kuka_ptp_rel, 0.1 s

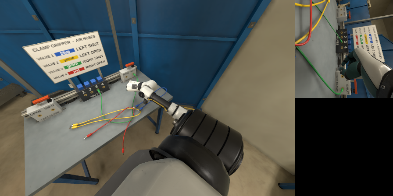R joints 0 39 101 46 -34 -56, 534 -414 113, 63 -33 -70, 64 74 23, 0, tips 16 37 122, 17 58 123, 7 44 72, -10 41 64, -21 39 58. Torso joints 438. Base. Head -48 49. Camera 43 -64 688, 44 -48 -76, -74 -67 0

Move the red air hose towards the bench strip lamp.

PTP_REL {A1 -1.65, A2 -1.65, A3 0.54, A4 -2.78, A5 3.96, A6 4.34}
GRIP(11.1)
